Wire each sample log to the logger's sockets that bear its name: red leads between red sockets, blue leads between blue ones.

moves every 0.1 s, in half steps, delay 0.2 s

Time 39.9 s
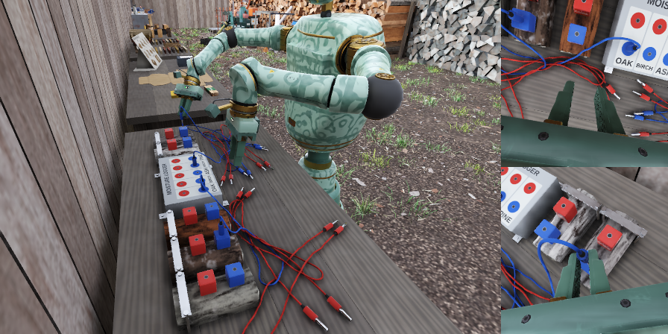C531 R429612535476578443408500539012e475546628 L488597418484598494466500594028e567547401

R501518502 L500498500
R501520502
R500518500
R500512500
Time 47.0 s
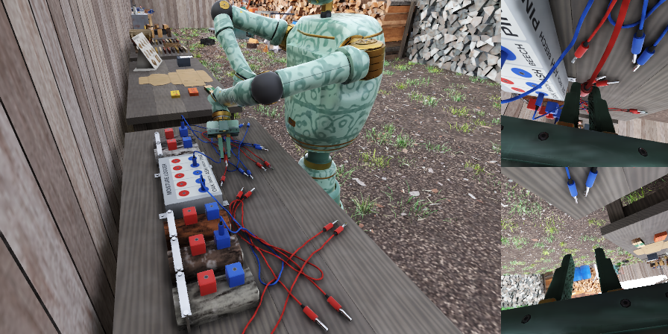C531 R496607583505564577400500506028e470518584 L475620474513580442597501523012e511554452

L427438539544470518500
L422446543543470521500
L423456545542472524500
L422464547541472526500
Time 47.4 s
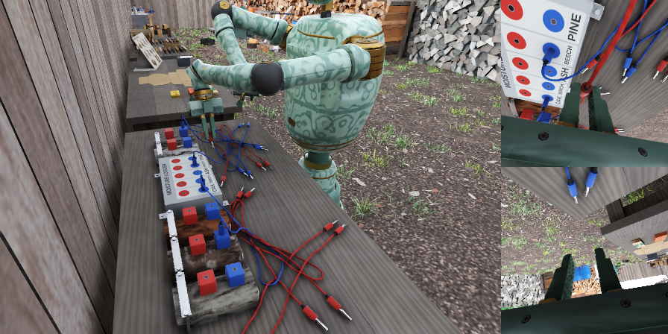C531 R496607583505564577400500506028e470518584 L460606482513596474590500544012e510550452

L422474547540470529500
L424482546539470532500
L428492545538470534500
L433502543534470536500
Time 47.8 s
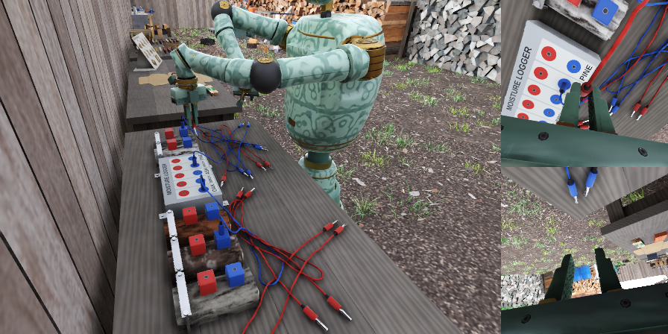C531 R496607583505564577400500506028e470518584 L444599491497600505578499562012e509551455

L441508540532470536500
L448516537531470539500
L456524531529470540500
L466538527524474538500
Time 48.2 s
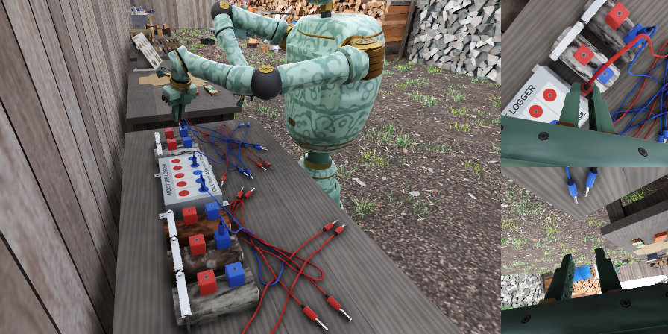C531 R496607583505564577400500506028e470518584 L430599500470592525563499578012e511558452

L474548521519480531500
L485548517509488518500
L493538509503496507500
L500524504
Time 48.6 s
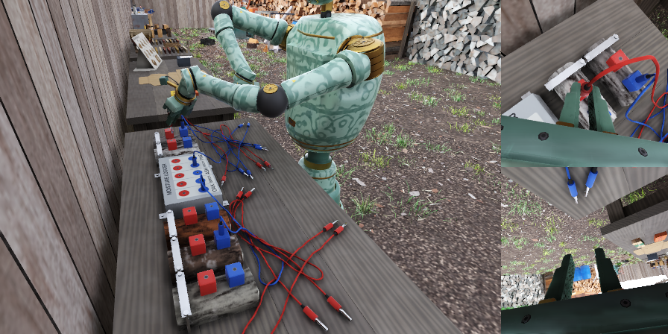C531 R496607583505564577400500506028e470518584 L423607505445577532549499587012e515569450

hold
L503502501
hold
hold
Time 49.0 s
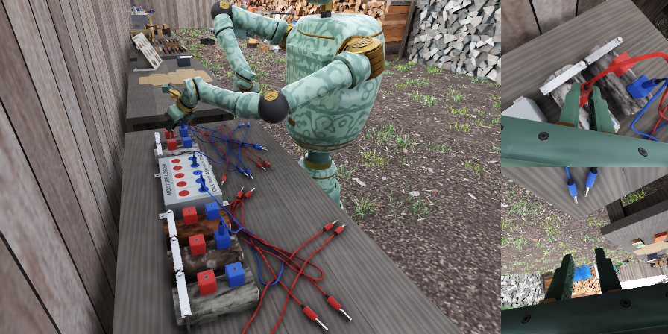C531 R496607583505564577400500506028e470518584 L422611505443576532548500588012e516571451

hold
L501504502
L500508504
L500514504
L500516504
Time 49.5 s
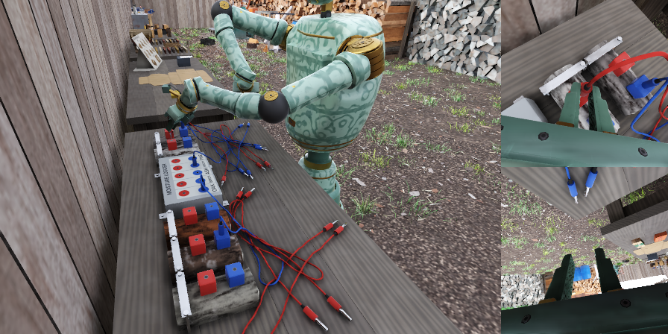C531 R496607583505564577400500506028e470518584 L422611506443576532548500588012e516571452

L501520502
L503518501
L503512501
hold
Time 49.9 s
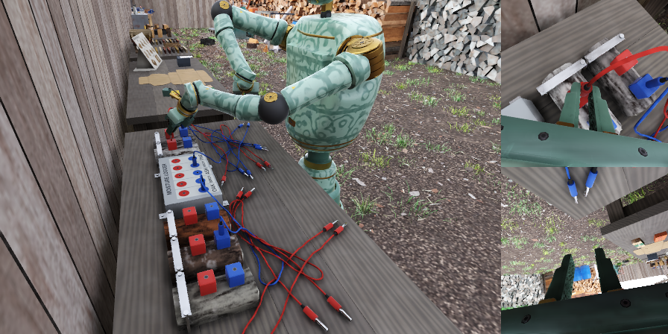C531 R496607583505564577400500506028e470518584 L422615506443576531548500588012e516573453

hold
hold
L503512501
L503522501
L503532501
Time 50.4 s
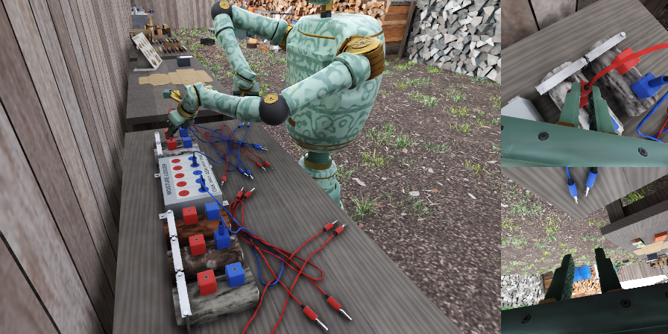C531 R496607583505564577400500506028e470518584 L422616506443576532548500588012e516574453

L503534501
L503542501
L501546502
R497500499 L503536501
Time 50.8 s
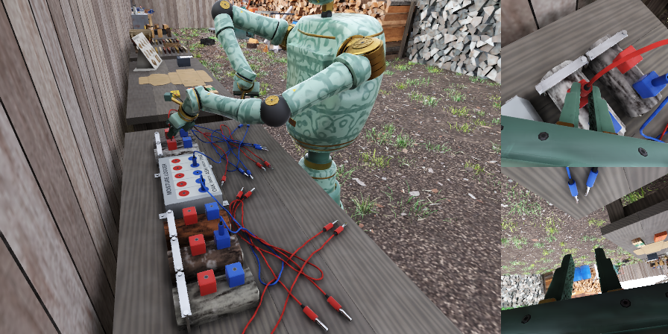C531 R497606583504564577400499506028e470518584 L422619506441574532548500588012e517576453

hold
hold
hold
hold
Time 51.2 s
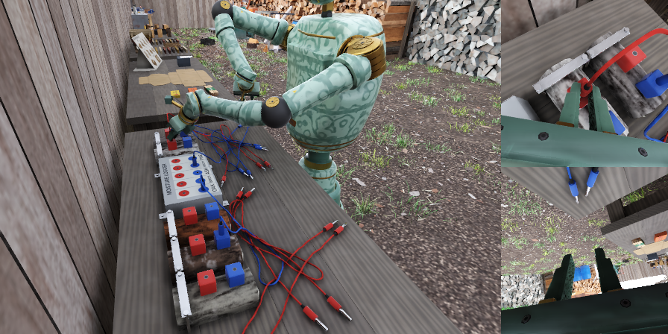C531 R497606582504564577400499506028e470518583 L422620506441574532548500588012e517576454

L503516501
L503506501498500494516
L503504501
L501500502
hold
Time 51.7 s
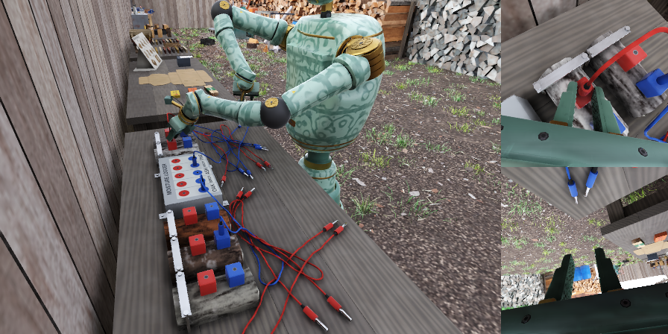C531 R496607582505564577400500506028e470518584 L422621506442575532548500588028e517576454

L504494500
L513484495
L523470486
L538448478
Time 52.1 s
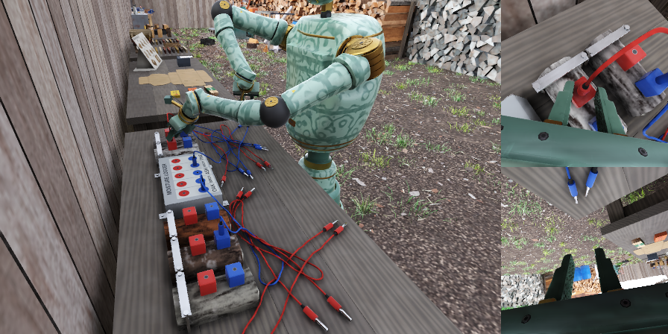C531 R496607583505564577400500506028e470518584 L423620506443576531548500588028e517576453

L551436472498502496500
L556438473492504486500
L557454476485508474500
L561474479478512462500
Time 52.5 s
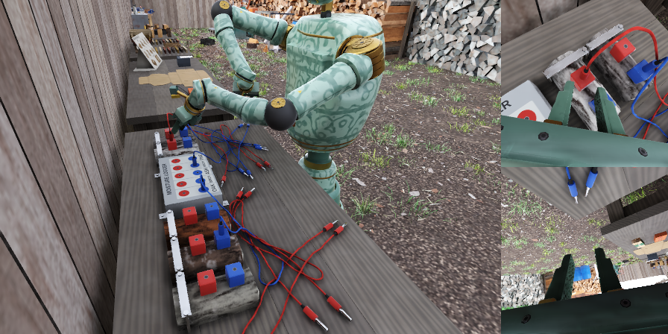C531 R496606582505564577400500506028e470518584 L432608501446579530549500587028e520571441

L568492481472514453500
L576508484469516452500
L584518483468516453500
L587528481466514454500
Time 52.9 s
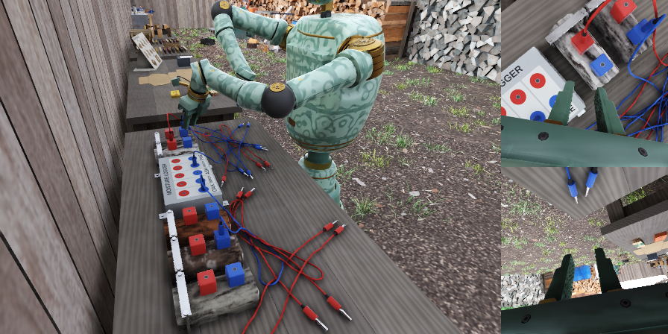C531 R496607582505564577400500506028e470518583 L446606496474595518557500582028e517561441

L592536482463514452500
L592542482464516454500
L588546483463516457500
L583552485461514458500
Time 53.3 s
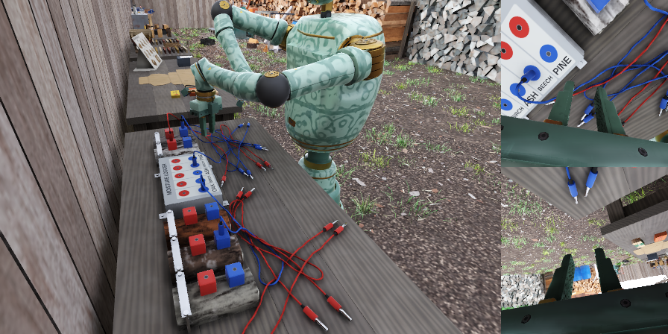C531 R496607582505564577400500506028e470518583 L465613493506600494565500576028e513556446

L575554487459514458500
L565558489459514458500
L551558492461514462500
L533550497466512471500
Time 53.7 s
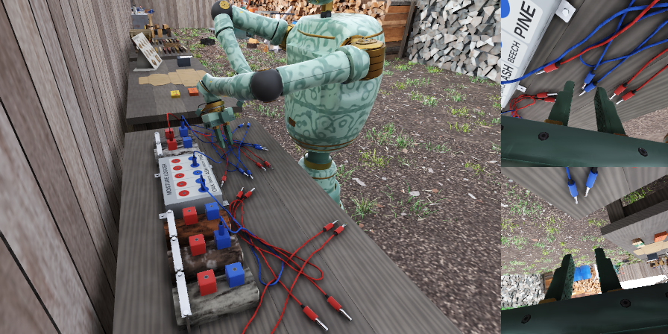C531 R496606582505564577400500506028e470518583 L480625489533588465573500568028e509557458

L519536499476508479500
L508518499487504490500
hold
L502500499
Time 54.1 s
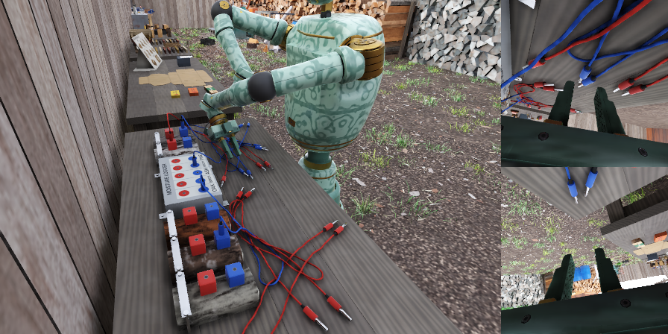C531 R496607583505564577400500506028e470518583 L485633489543573448577500564028e508563472

hold
L501502497500502500495
L511514485500506500500
L523528471500510500496
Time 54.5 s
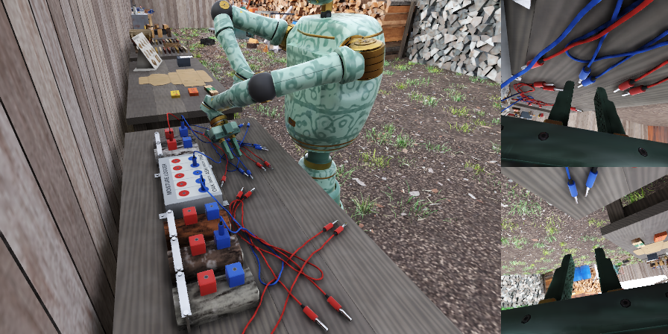C531 R496607582505564577400500506028e470518583 L485633489543573447578500563023e508563472

L525536466500512500500
L521538472500510500500
L515534483
L508526492
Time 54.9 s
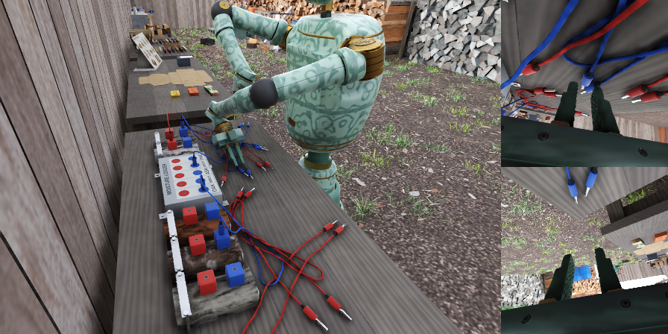C531 R496607582505564577400500506028e470518583 L490640482539573444582500557019e510567465

L503514497
hold
hold
L500500500500500500481
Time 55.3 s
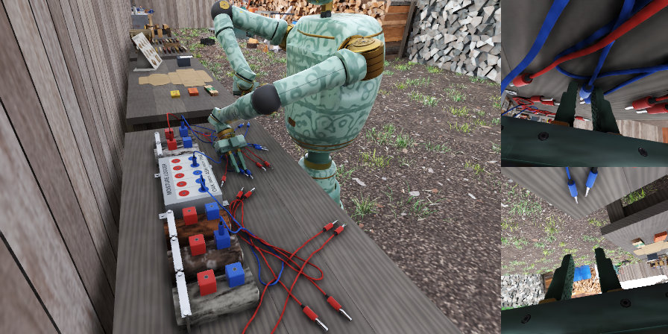C531 R496607582505564577400500506028e470518584 L491644481539573444582500557019e511570465

hold
hold
hold
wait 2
L498486501503500501500
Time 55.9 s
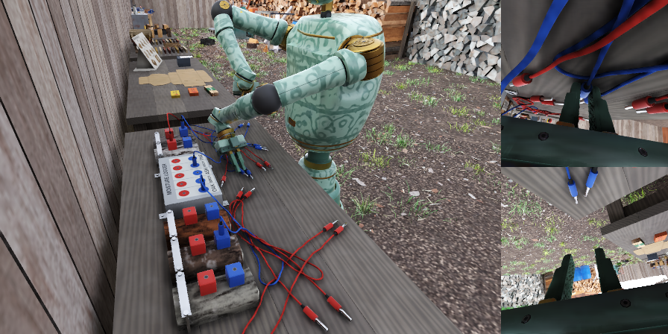C531 R496607582505564577400500506028e470518583 L491644481539573444582500557012e511570465

L496468500503498503500
L488442498512492508500
L480426499519488516500
L471422499529482523500
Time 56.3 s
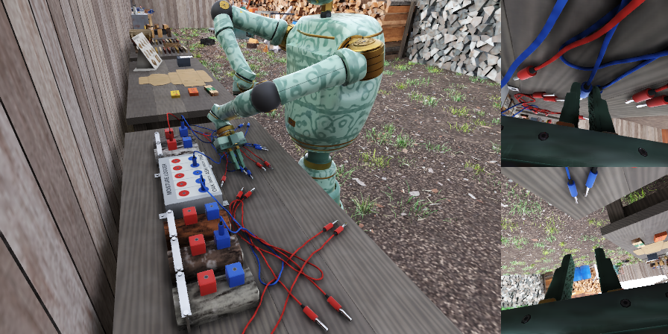C531 R496607583505564577400500506028e470518583 L489638481538576447581500558012e511564460

L462428498536476529500e521464415
L452434498537474532500
L445442499536476535500
L442448500533476538500
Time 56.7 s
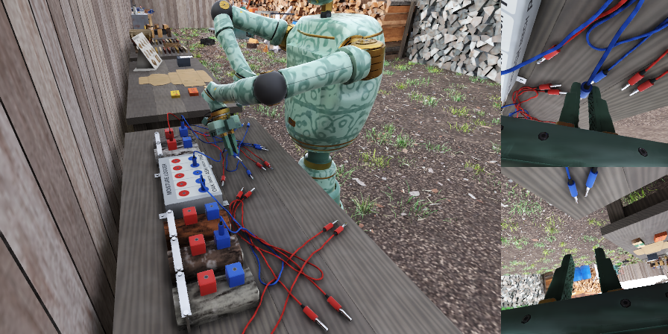C531 R496607582505564577400500506028e470518584 L481622481527593473571500570012e514555444

L440454501532476541500
L437462500530474542500
L439470499528476542500
L440478501527476545500
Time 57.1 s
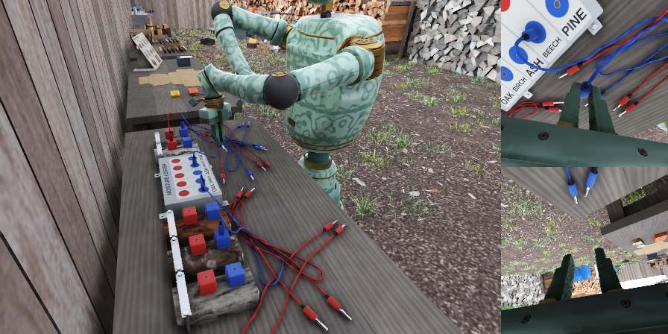C531 R496607582505564577400500506028e470518584 L468612481501600498557501582012e520555433

L442484502525476546500
L447490502522474547500
L451496503520474548500
L458504504518476549500
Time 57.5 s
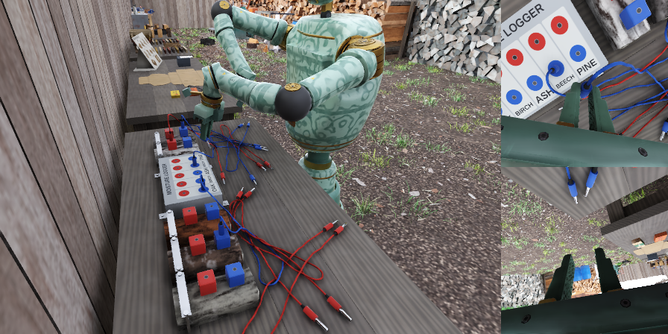C531 R496607582505564577400500506028e470518584 L456608481468594513541501591012e527562426

L465512504516476550500
L472522505512478545500
L479532507509482537500
L486536508506490526500
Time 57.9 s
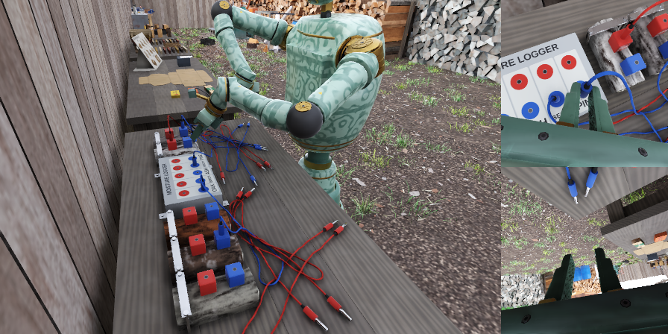C531 R496607582505564577400500506028e470518584 L448610482436576515524502597012e535573424

L493534505503496512500
L499520503
L501508502
hold
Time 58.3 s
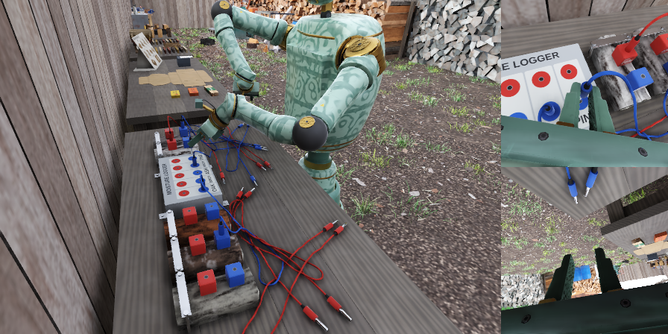C531 R496607582505564577400500506028e470518584 L446616482427567513519501598012e538580425

hold
L503508501
L503516501
L503522501
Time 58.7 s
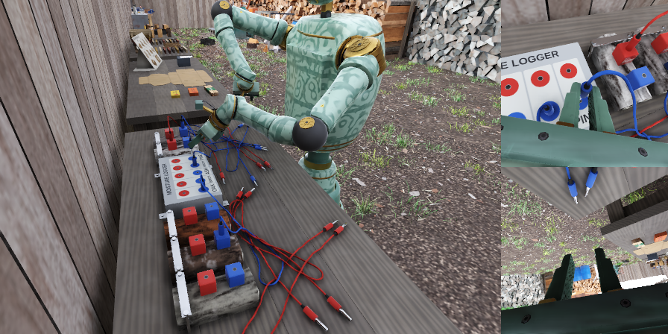C531 R496607582505564577400500506028e470518583 L446617482428568513519501598012e538581426

L500520500
L500520500
L501518502
L503512501
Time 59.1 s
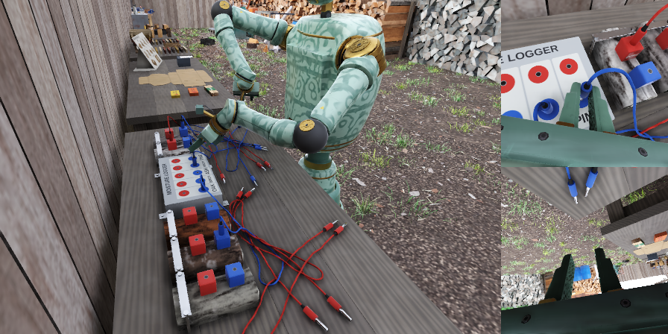C531 R496607582505564577400500506028e470518583 L446622482428568513519501598012e539583426

hold
hold
hold
L501514502
L501522502
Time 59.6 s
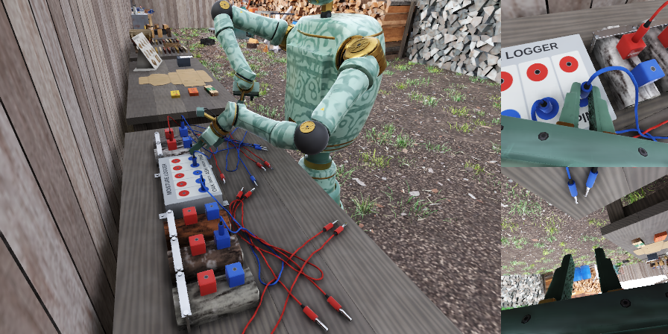C531 R496607582505564577400500506028e470518583 L446623482427567513519502598012e540584427

L501530502
L501536502
L501542502
L501540502
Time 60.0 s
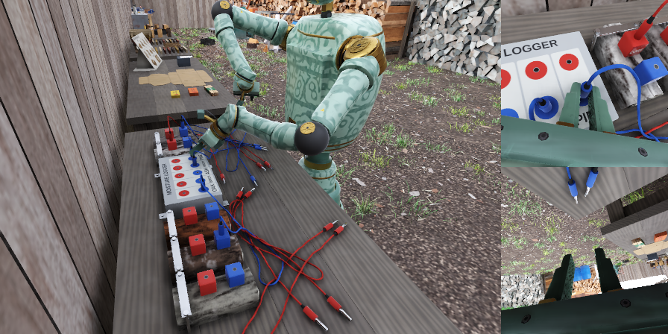C531 R497606583504564577400499506028e470518583 L446625482426566513519501598012e540585428

L503532501
hold
hold
hold
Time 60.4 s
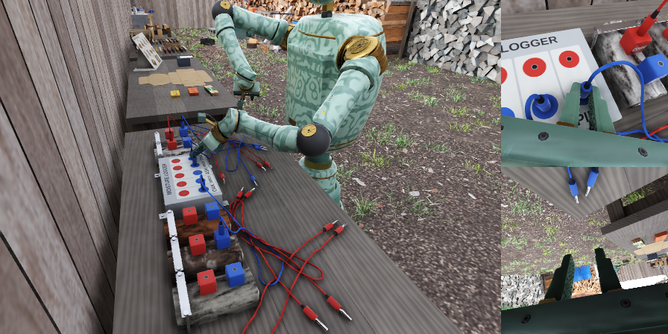C531 R497606583504564577400499506028e470518583 L446627482425565513519501598012e541586428

L501518502
L501506502499500492516
L501504502
hold
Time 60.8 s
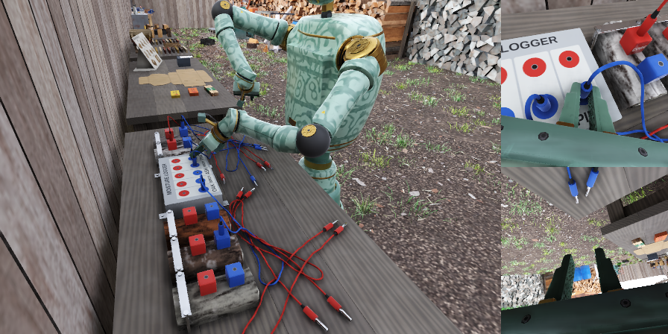C531 R496607582505564577400500506028e470518583 L446628482427567513519501598027e541586428

hold
L504496500
L516484496
L532470493
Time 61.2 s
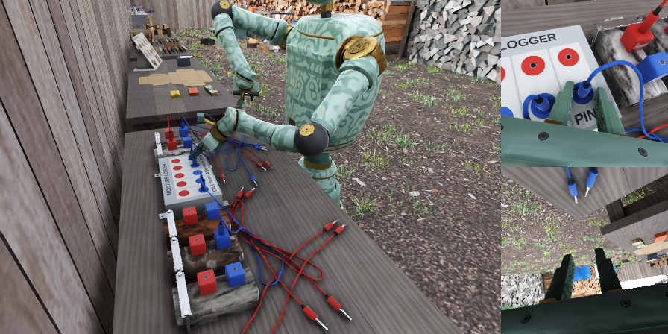C531 R496606583505564577400500506028e470518584 L446627483428568513519501598028e540586428

L553450491
L565440489499502498500
L563440489498510490500
L551452492493518479500
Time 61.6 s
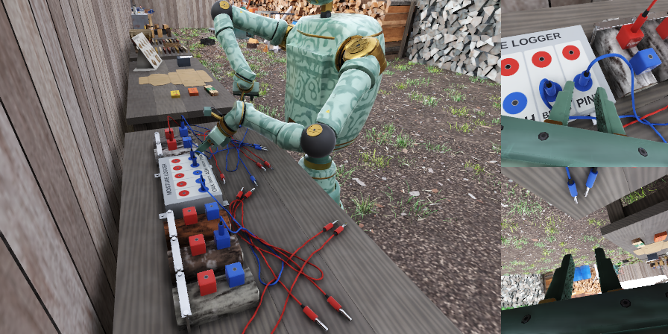C531 R496606582505564577400500506028e470518584 L456618481428568513519501598028e546583421

L534470494489528468500
L524486495485536459500
L519496494482538456500
L518502497480538456500
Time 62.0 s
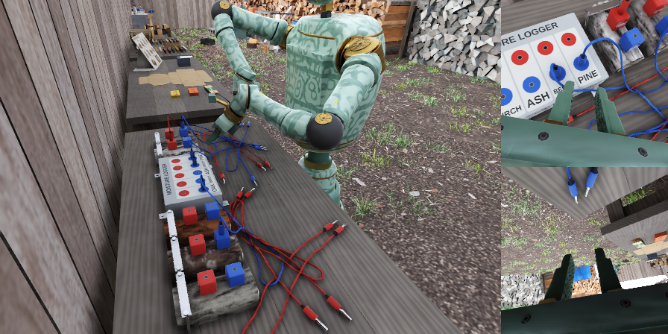C531 R496606582505564577400500506028e470518583 L464611479447582519538503593028e543571416

L519508499477538460500
L518512497473538461500
L518516497470538463500
L516520498467538466500
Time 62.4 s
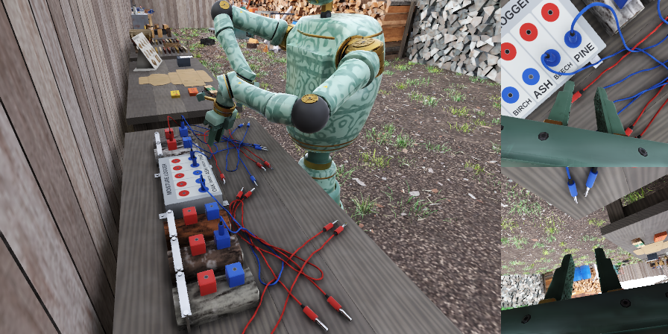C531 R496606582505564577400500506028e470518583 L468613478478597514562502578028e533562421

L516524498464538470500
L516524496461538473500
L516526496460538477500
L514528497459538480500
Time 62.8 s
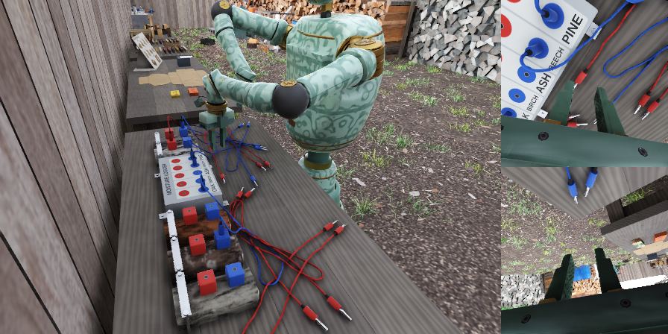C531 R496607582505564577400500506028e470518583 L471618478502600491582503557028e522558432

L512528497458538483500
L511528500457538485500
L511528500455538490500
L510528498455538495500
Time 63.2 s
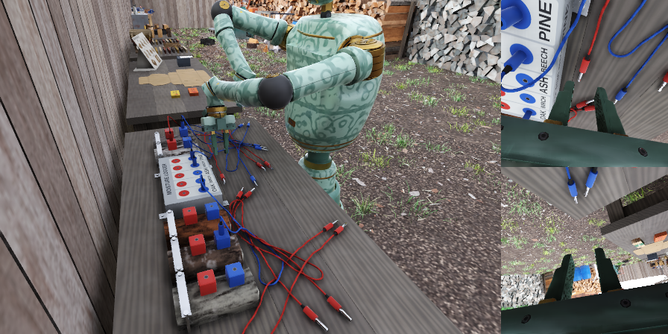C531 R496607582505564577400500506028e470518583 L474625477508591460595505530028e514557445

L508528499455538497500
L506526500456536499500
L505522502464530502500
L503516501475522502500
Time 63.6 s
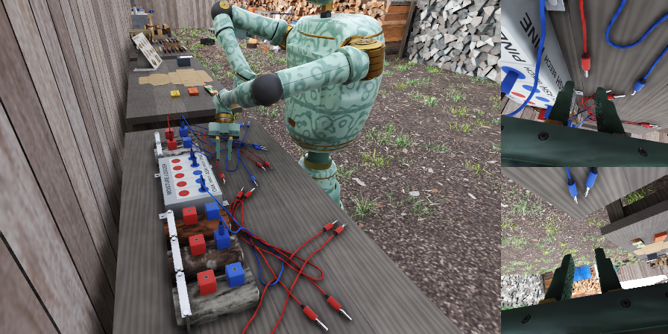C531 R496607582505564577400500506028e470518583 L475631476496573432600507501028e510560457

L500508500487512501500
hold
hold
L503500501
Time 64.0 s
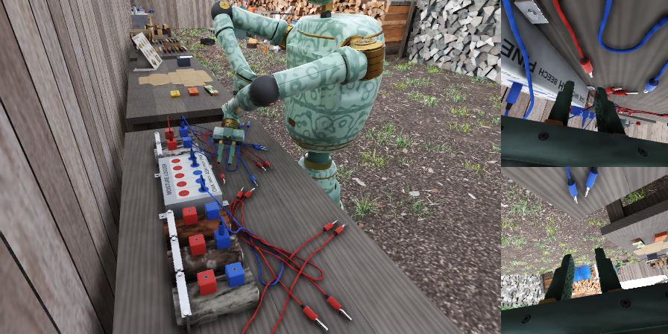C531 R496607582505564577400500506028e470518583 L475633477487564425599507489028e510562461

L503498501500498500500
L499496503503488503500
L493492505506478504500
L487494510511464506500
L480496515515452509500
